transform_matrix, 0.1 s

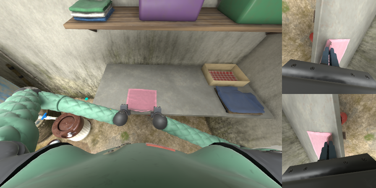R 448 -115 875, 67 -2 -75, -74 3 -67, 3. L 468 117 876, 67 -3 -74, 74 -3 67, 4. Base. Head 0 55. Camera 130 0 1571, 57 0 -82, 0 -100 0
right matrix: -0.035 -0.745 0.666 0.448 -0.999 0.025 -0.024 -0.115 0.001 -0.667 -0.745 0.875; gripper: 0.003
left matrix: 0.037 0.744 0.667 0.468 0.999 -0.027 -0.026 0.117 -0.001 0.667 -0.745 0.876; gripper: 0.004
base: 0.000 0.000 0.000
head: 0.000 0.960

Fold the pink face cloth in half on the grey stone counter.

right matrix: -0.043 -0.806 0.591 0.460 -0.999 0.032 -0.029 -0.115 0.005 -0.591 -0.806 0.887; gripper: 0.000
left matrix: 0.046 0.800 0.598 0.480 0.999 -0.039 -0.025 0.118 0.003 0.599 -0.801 0.887; gripper: 0.007
head: 0.003 0.959
